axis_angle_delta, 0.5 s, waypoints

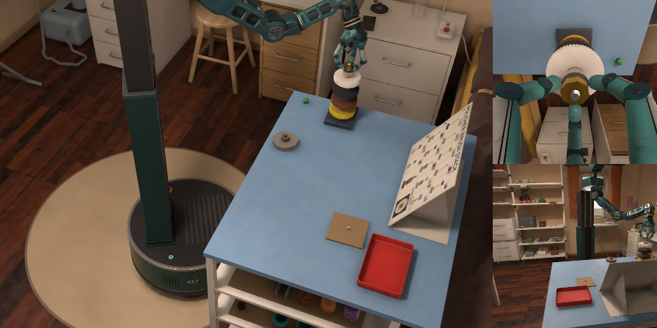R 637 13 256, 0 1 -100, -52 86 1, 41, tips 0 -29 152, 25 15 152, -25 14 152. Base. Camera 2 -1736 1545, 10 70 -70, 99 -14 1

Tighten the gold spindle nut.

position: -0.1 -0.1 -0.1; rotation: 0.00 -0.01 1.00 45.8; gripper: 4.7; thumb: 0.0 -0.3 0.0; index: 0.3 0.2 0.0; middle: -0.3 0.2 0.0
base: 0.0 0.0 0.0
